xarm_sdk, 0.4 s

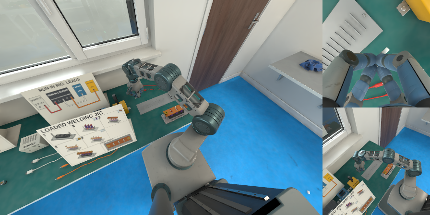R 586 97 99, 1 0 -100, 100 9 1, 6, tips 0 -12 158, 10 0 159, 0 13 159, -11 0 158. Base. Head -23 57. Camera 5 136 773, 50 -21 -84, -39 -92 0
arm.set_servo_cartesian([585.6, 96.6, 98.5, 179.3, 0.0, 94.9])
arm.set_gripper_position(31)
arm.move_thumb(0.0, -12.1, 158.3)
arm.move_index(10.5, 0.0, 158.5)
arm.move_middle(0.0, 12.7, 158.5)
arm.move_ring(-11.0, 0.0, 158.1)
base.move(0.0, 0.0, 0.0)
head.move(-22.8, 57.3)

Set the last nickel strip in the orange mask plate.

arm.set_servo_cartesian([510.6, 31.4, 112.8, 180.0, 0.0, 132.6])
arm.set_gripper_position(0)
arm.move_thumb(0.0, -9.3, 157.4)
arm.move_index(6.5, 0.0, 156.8)
arm.move_middle(0.0, 7.6, 156.4)
arm.move_ring(-8.0, 0.0, 156.5)
head.move(-22.8, 57.2)
